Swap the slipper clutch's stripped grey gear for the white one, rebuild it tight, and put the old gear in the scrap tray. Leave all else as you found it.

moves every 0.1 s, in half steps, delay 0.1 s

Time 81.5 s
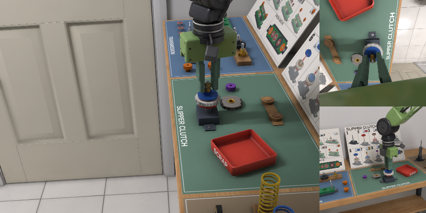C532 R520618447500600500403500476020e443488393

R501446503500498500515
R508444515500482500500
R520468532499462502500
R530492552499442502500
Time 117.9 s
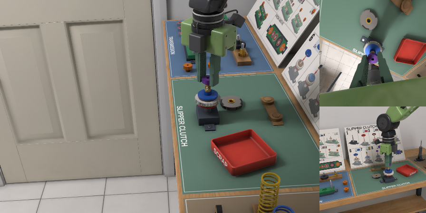C532 R520613447500600500573500432024e441486392

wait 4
R500496500500500500510
R500496500500500500509
R500498500
hold
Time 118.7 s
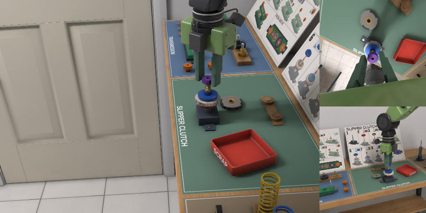C532 R520612447500600500573500432033e441485392

R500502500500484500500
R500500500500454500500
R500500500500430500500
R500500500500420500500
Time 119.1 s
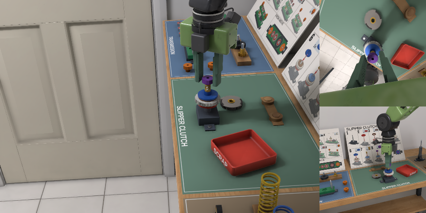C532 R520613447500600500590500457033e441485392

R500500500500420500500
R500500500500420500500
R500500500500420500500
R500500500500420500500
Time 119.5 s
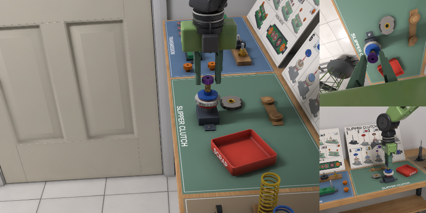C532 R520613447500600500600500509033e441485392

R500500500500420500500
R500500500500420500500
R500500500500420500500
R500500500500420500500
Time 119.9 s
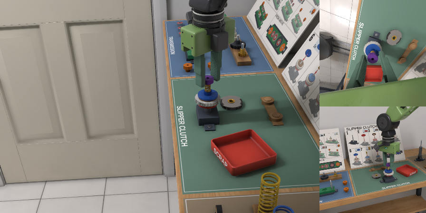C532 R520613447500600500577500564033e441485392

R500500500500420500500
R500500500500418500500
R500500500500418500500
R500500500500420500500
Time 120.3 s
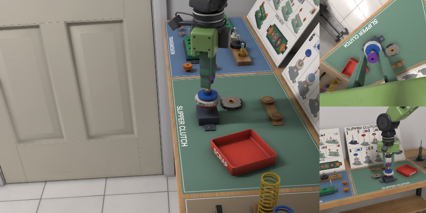C532 R520613447500600500525500597033e441485392

R500500500500420500500
R500500500500420500500
R500500500500420500500
R500500500500420500500
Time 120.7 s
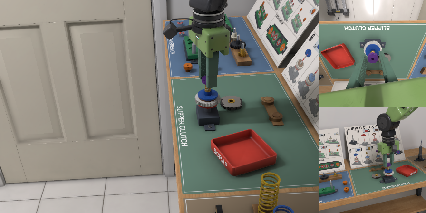C532 R520613447500600500465500594033e441485392

R500500500500420500500
R500500500500420500500
R500500500500420500500
R500500500500420500500
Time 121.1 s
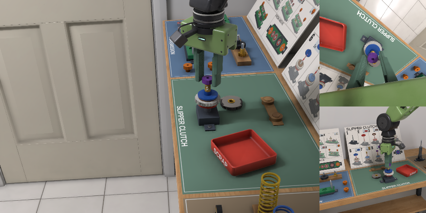C532 R520613447500600500418500557033e441486392

R500500500500428500479
R500500500500454500500
R500500500500482500500
R500500500500494500500
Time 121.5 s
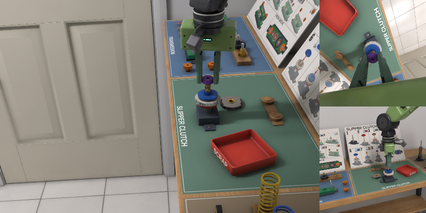C532 R520613447500600500402500517025e441486392

R500500500500504500500
R500500500500534500500
R500500500500566500500
R500502500500580500500
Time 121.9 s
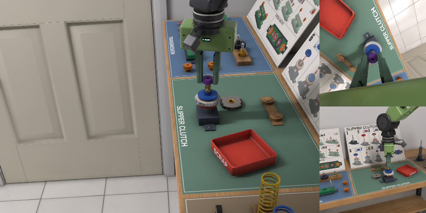C532 R520613447500600500406500533024e441486392

R500502500498582499500
R500502500498580499500
R500502500500580500500
R500504500500582500500
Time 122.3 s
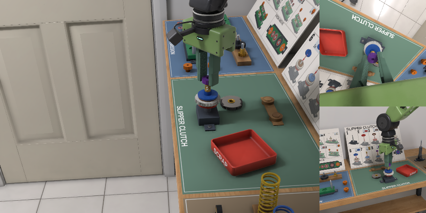C532 R520613447500600500442500582024e441486392

R500504500500582500500
R500504500500582500500
R500506500500580500500
R500506500500580500500
